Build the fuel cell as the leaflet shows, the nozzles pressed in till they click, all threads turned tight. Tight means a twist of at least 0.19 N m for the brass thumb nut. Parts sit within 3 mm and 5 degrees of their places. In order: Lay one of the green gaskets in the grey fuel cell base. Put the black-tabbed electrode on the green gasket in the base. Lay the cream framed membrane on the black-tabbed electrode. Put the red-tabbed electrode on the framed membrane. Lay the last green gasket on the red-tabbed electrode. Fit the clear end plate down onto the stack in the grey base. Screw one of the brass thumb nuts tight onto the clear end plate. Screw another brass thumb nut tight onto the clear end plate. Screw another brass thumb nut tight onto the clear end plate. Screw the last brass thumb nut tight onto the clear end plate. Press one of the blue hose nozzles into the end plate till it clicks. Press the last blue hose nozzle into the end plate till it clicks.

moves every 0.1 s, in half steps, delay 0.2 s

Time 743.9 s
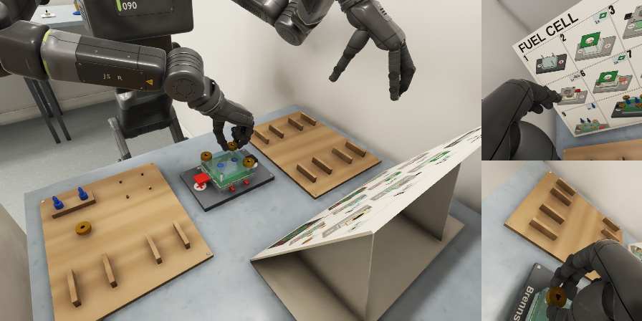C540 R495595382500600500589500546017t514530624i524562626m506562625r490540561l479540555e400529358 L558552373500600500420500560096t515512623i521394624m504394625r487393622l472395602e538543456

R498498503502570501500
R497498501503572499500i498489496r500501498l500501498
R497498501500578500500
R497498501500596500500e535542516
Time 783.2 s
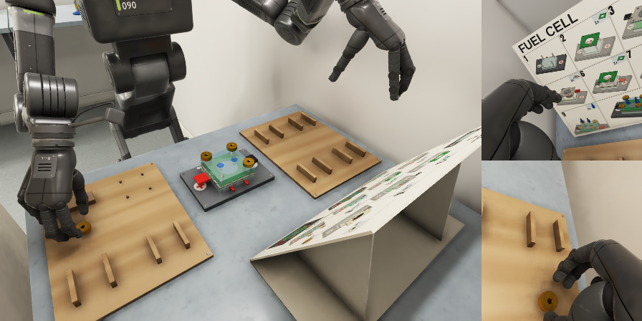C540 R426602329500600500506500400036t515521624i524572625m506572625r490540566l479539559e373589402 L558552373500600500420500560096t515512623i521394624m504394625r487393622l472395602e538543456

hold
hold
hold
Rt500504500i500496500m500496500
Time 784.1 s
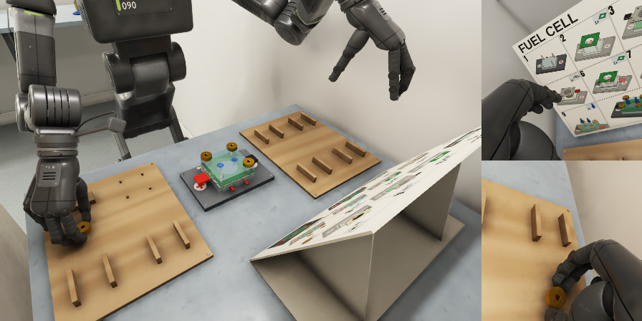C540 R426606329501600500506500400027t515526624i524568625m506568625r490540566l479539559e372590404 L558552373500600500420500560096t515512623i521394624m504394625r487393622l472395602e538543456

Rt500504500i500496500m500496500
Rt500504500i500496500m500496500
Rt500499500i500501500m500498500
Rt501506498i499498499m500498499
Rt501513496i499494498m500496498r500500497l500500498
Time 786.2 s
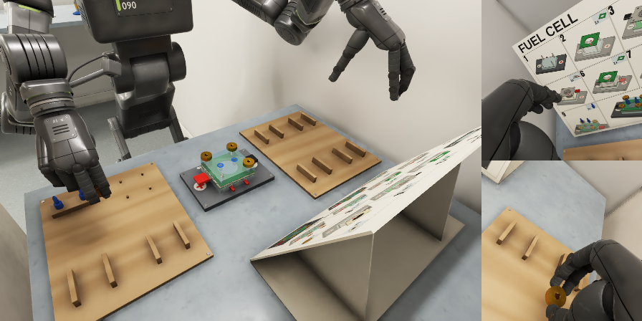C540 R439586335500600500555500416017t515530624i524563625m506562625r490542557l478541551e374584391 L558552373500600500420500560096t515512623i521394624m504394625r487393622l472395602e538543456

R554498527501460498500
R555496525500460500500
R554496527500458500500
R554496527499458497500
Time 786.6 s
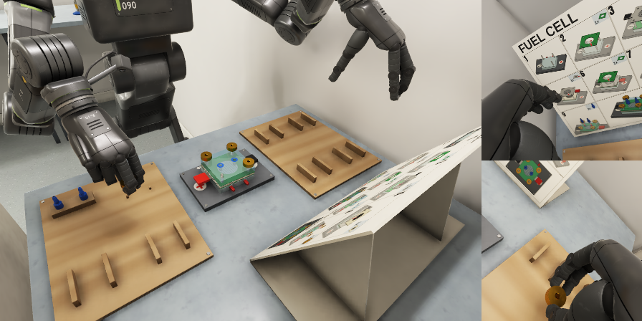C540 R450586340500600500576500435017t515530624i524563625m506562625r490542556l478541551e378582389 L558552373500600500420500560096t515512623i521394624m504394625r487393622l472395602e538543456

R554498527499460497500
R554498527500460500500
R553496526500460500500
R553496526500460500500
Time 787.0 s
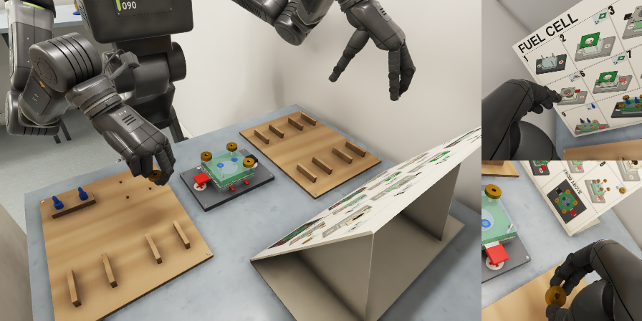C540 R461586345500600500592500460017t515530624i524563625m506562625r490542556l478541551e383580386 L558552373500600500420500560096t515512623i521394624m504394625r487393622l472395602e538543456

R553498526500460500500
R554498527501460498500
R554496527499460497500
R554496527499460497500
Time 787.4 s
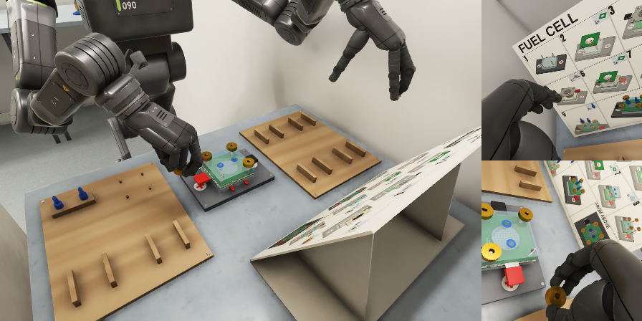C540 R472586350500600500599500487017t515530624i524563625m506562625r490542556l478541551e390577383 L558552373500600500420500560096t515512623i521394624m504394625r487393622l472395602e538543456

R553496526498460499500
R550500526500462500500e538468480
R543502522500466500500e527464475
R529504515500476500500e516472480
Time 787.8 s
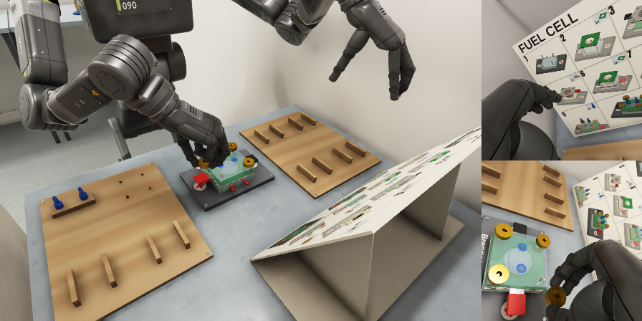C540 R484586355500600500599500515017t515530624i524563625m506562625r490542556l478541551e399572380 L558552373500600500420500560096t515512623i521394624m504394625r487393622l472395602e538543456

R513502509e508486491
hold
hold
hold
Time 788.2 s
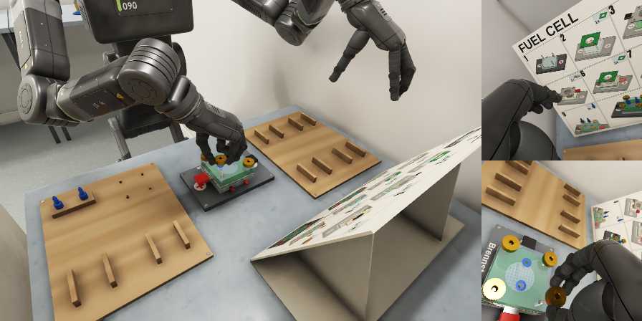C540 R490587358500600500595500532017t515530624i524563625m506562625r490542556l478541551e403567377 L559552373500600500420500560096t515512623i521394624m504394625r487393622l472395602e538543456

hold
hold
R498496499
hold
R496496499
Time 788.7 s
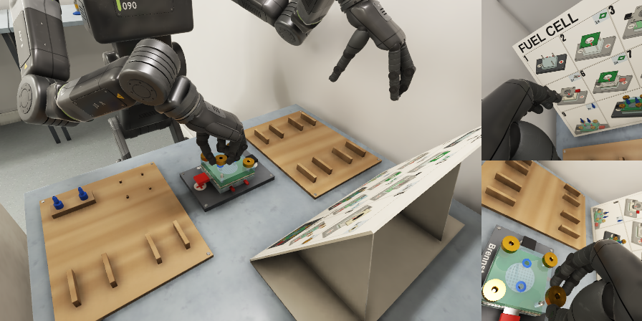C540 R490587358500600500595500532017t515530624i524563625m506562625r490542556l478541551e403567377 L558552373500600500420500560096t515512623i521394624m504394625r487393622l472395602e538543456

hold
R497498501
R499498502
R499500502t501516495i498491497m500494498r500501499
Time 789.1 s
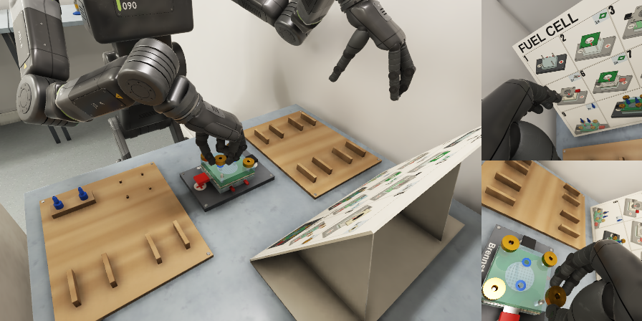C540 R490587358500600500595500532017t515530624i524563625m506562625r490542556l478541551e403567376 L558552373500600500420500560096t515512623i521394624m504394625r487393622l472395602e538543456

R499512502
R500526500
R500532500
R500530500
R500524500
